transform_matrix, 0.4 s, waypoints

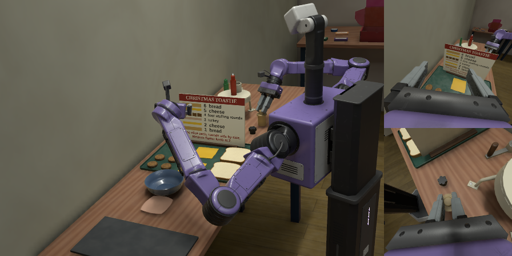R 406 -193 79, 5 67 -74, 100 -8 0, 20. L 429 303 265, 60 -75 -27, -80 -59 -13, 94. Base. Camera -663 1327 844, 64 -65 -41, -73 -67 -9
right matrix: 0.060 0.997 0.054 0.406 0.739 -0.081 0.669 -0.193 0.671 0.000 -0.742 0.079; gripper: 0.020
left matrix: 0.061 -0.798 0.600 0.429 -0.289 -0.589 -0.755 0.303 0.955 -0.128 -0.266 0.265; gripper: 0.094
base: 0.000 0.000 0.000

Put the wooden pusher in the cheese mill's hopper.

right matrix: 0.059 0.997 0.055 0.473 0.739 -0.081 0.669 -0.261 0.671 0.001 -0.741 0.197; gripper: 0.000
left matrix: 0.060 -0.798 0.600 0.429 -0.289 -0.589 -0.754 0.303 0.955 -0.128 -0.266 0.265
